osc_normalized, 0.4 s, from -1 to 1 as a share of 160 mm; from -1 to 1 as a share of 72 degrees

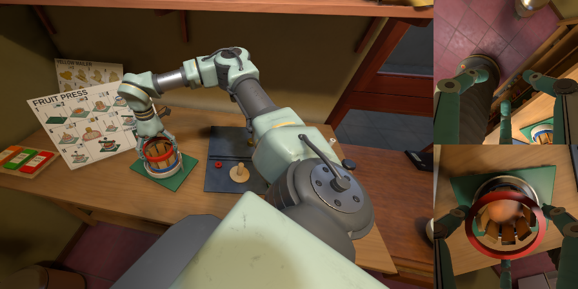R 534 -235 122, -1 0 -100, -92 38 1, 117, tips 0 -67 147, 58 33 147, -57 32 147. L 473 295 218, 0 0 -100, 98 18 0, 60, tips 0 38 147, 33 -19 147, -33 -19 146. Base. Head -49 46. Camera 80 -61 585, 45 -53 -72, -76 -65 0

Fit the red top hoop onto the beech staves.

[-0.002, -0.014, -0.003, 0.000, 0.000, 0.000, -0.43, 0.000, 0.000, 0.000, 0.000, 0.000, 0.000, 0.000, 0.000, 0.000, 0.000, 0.000, 0.000, 0.000, 0.000, 0.000, 0.15, 0.000, 0.000, 0.000, 0.000, 0.000, 0.000, 0.000, 0.000, 0.000, 0.000, 0.000, 0.000, 0.000, 0.000]
